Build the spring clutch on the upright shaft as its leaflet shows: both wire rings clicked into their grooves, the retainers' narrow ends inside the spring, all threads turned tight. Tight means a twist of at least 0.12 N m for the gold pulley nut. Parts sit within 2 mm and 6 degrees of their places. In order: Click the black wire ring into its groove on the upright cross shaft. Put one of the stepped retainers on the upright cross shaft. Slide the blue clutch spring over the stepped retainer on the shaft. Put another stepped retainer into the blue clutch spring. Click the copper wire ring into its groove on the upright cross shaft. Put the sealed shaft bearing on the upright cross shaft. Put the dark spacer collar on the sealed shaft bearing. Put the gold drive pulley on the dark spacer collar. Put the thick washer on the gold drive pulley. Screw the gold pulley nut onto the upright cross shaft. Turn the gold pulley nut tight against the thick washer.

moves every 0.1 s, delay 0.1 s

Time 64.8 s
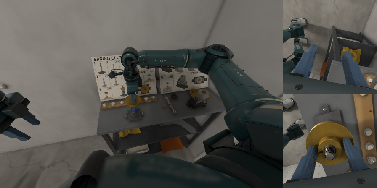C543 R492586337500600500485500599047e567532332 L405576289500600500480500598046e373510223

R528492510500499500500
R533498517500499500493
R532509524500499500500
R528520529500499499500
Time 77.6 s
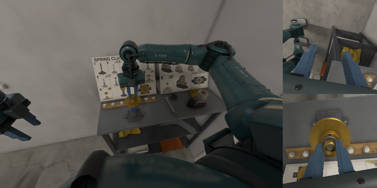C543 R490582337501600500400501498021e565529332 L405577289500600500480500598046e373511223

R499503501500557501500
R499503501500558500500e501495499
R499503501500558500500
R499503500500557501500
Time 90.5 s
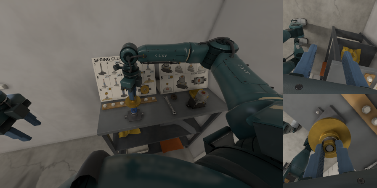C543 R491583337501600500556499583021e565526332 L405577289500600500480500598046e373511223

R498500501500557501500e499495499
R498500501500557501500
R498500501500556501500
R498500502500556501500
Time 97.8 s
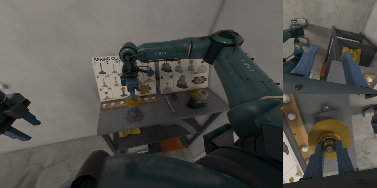C543 R490583337500600500517500401033e565521331 L405577289500600500480500598046e373510223

R500500500500501500500
hold
hold
hold
R500500500500476500500e500499500
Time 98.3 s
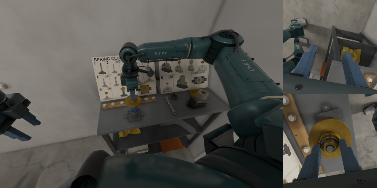C543 R490583337500600500516500401033e565521331 L405577289500600500480500598046e373510223

R500500500500452500500
R500500500500445500500
R500500500501445500500
R500500500501444500500
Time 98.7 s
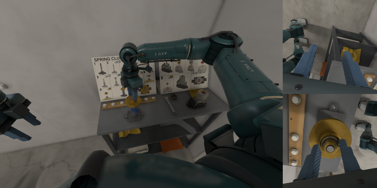C543 R490583337500600500581500441033e565523331 L405577289500600500480500598046e373510223

R500500500500444500500e500502500
R500500500500445500500
R500500500500445500500
R500500500500444500500
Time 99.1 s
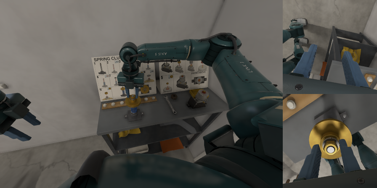C543 R490582337500600500599500511033e565524331 L405577289500600500480500598046e373510223

R500500500501444500500
R500500500501444500500e501501500
R500500500500445500500
R500500500500445500500
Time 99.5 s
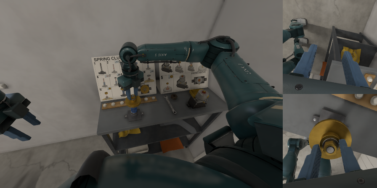C543 R490582337500600500557500582033e565526331 L405576289500600500480500598046e373510223

R500500500500444500500
R500500500500444500500
R500500500500444500500e501500500
R500500500501444500500
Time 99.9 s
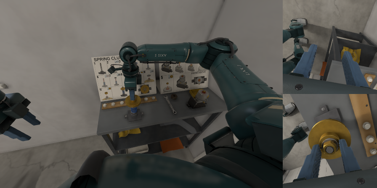C543 R490582337500600500477500597033e565527332 L405576289500600500480500598046e373510223

R500500500501445500500
R500501500500445500500
R500500500500448500479
R500500500500468500500
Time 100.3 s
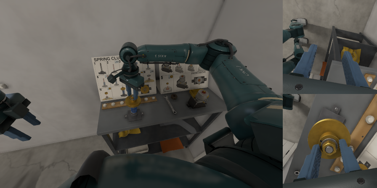C543 R490583337500600500412500548032e565529332 L405577289500600500480500598046e373510223

R500500500500489500500
hold
R499500501500504500490
R499500501500522500490
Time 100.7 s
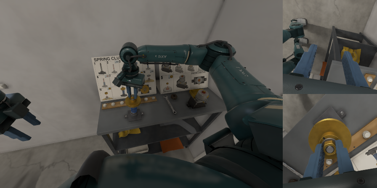C543 R490583337501600500405501531021e565529332 L405577289500600500480500598046e373510223

R499500501500542501500e501494499
R499500501500551501500
R499500501500553500500
R499500501500553500500
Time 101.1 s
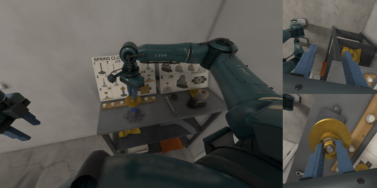C543 R490582337500600500439500579021e565527332 L405576289500600500480500598046e373510223

R499500501500553501500
R499500501500553501500
R499500501500554500500
R499500500499553500500
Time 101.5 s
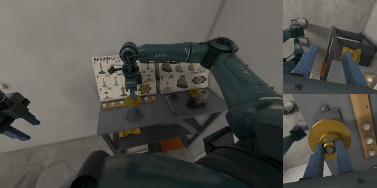C543 R490582337500600500514500599021e565526332 L405576289500600500480500598046e373510223

R499500500500553501500e502493499
R499500500500553501500
R499500500499552501500
R499500500499552501500
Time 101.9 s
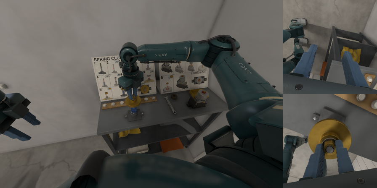C543 R490583337500600500586499551021e565525331 L405577289500600500480500598046e373510223

R499500500500552501500
R499500500500552501500
R499500500499552501500
R499500500499552501500e500494499
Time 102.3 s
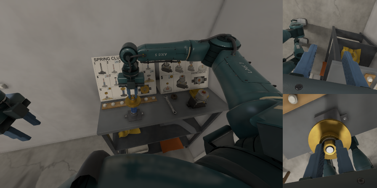C543 R490583337501600500597499474021e565524331 L405577289500600500480500598046e373510223

R499500500500549501500
R499500500500535501500
R499500500500520501500
R499500500500514501500
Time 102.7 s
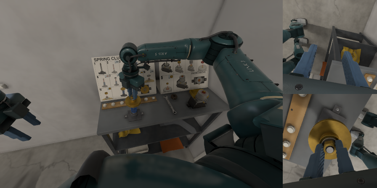C543 R490583337501600500570500429021e565522331 L405577289500600500480500598046e373510223

R498500500500512501500
R498500500500508501500
hold
hold
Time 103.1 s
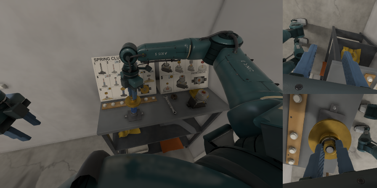C543 R490583337500600500563500422021e565522331 L405577289500600500480500598046e373510223

R500500500500500500500
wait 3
R499500500500500500513
hold
hold
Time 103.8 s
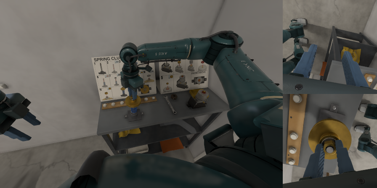C543 R490583337500600500563500422028e565522331 L405577289500600500480500598046e373510223

hold
R501500500500500500540
R500491500500502500540
R500481500500502500540
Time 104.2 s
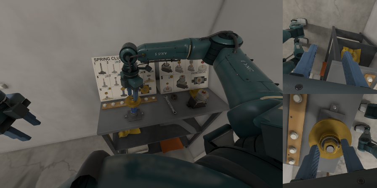C543 R490583337500600500563500422047e565522331 L405577289500600500480500598046e373510223

R508472496500501500540
R519468492500500500540
R530472487500500500540
R538481484
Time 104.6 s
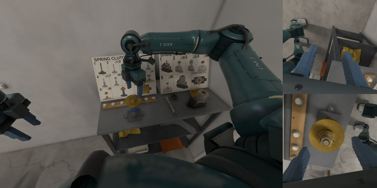C543 R496570335500600501561500421083e573517328 L405577289500600500480500598046e373510223

R535489485
R527494488
R516497493
hold
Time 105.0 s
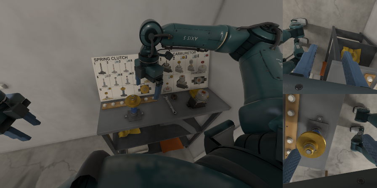C543 R509565328500600500561501421110e584517323 L405577289500600500480500598046e373510223

hold
hold
hold
hold
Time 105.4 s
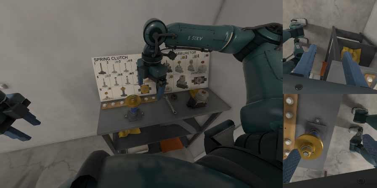C543 R510565328500600500561500421110e584517323 L405577289500600500480500598046e373510223

hold
hold
hold
hold
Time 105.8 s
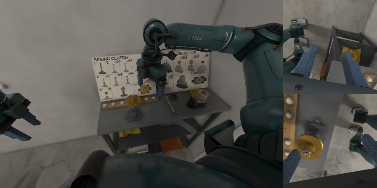C543 R510565328500600500561500421110e584517323 L405577289500600500480500598046e373510223

hold
hold
hold
hold
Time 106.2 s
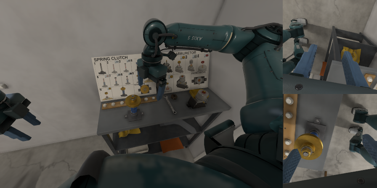C543 R510565328500600500561500421110e584517323 L405577289500600500480500598046e373510223

done
